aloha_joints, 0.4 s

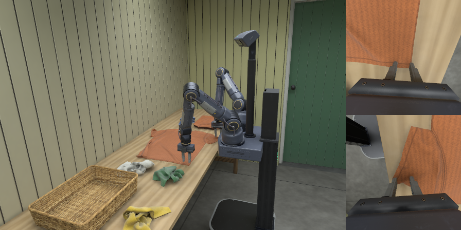R joints 22 37 4 142 -104 22 -5, 256 -248 836, -1 0 -100, 100 1 -1, 34. L joints 23 40 8 124 -70 26 -40, 350 267 831, 0 0 -100, -100 0 0, 33. Torso joints 570. Base. Camera -236 1719 1612, 40 -87 -28, -91 -41 -5
[0.408, 0.700, 0.146, 2.172, -1.226, 0.457, -0.700, 0.30, 0.376, 0.645, 0.062, 2.486, -1.819, 0.383, -0.087, 0.31, 0.570, 0.000, 0.000, 0.000]

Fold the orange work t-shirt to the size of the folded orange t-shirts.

[0.406, 0.704, 0.139, 2.173, -1.235, 0.451, -0.692, 0.30, 0.383, 0.654, 0.067, 2.484, -1.838, 0.387, -0.070, 0.31, 0.570, 0.000, 0.000, 0.001]
